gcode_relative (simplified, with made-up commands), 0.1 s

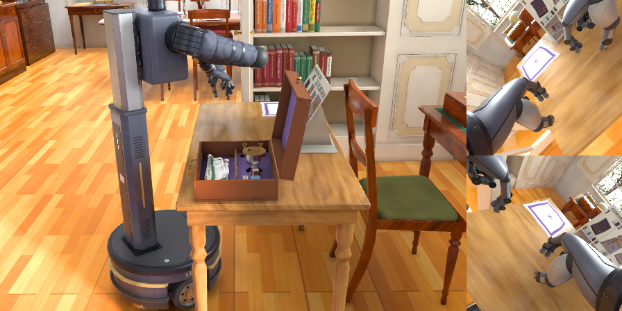R 382 64 115, 1 0 -100, 97 -23 1, 40, tips 15 20 124, 24 74 125, 7 74 125, -10 40 66, -22 39 60. L 455 229 115, 0 0 -100, -68 74 0, 39, tips 15 -20 125, 24 -74 125, 7 -74 125, -10 -40 66, -21 -39 60. Base. Camera -794 -1852 742, 50 78 -39, 84 -55 -2

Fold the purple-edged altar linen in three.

T1 G91 G1 X10.2 Y-5.1 Z-2.9 A0.0 B0.0 C-0.2 S39.9
T2 G91 G1 X11.7 Y-6.0 Z-2.9 A0.0 B0.0 C-0.2 S39.5
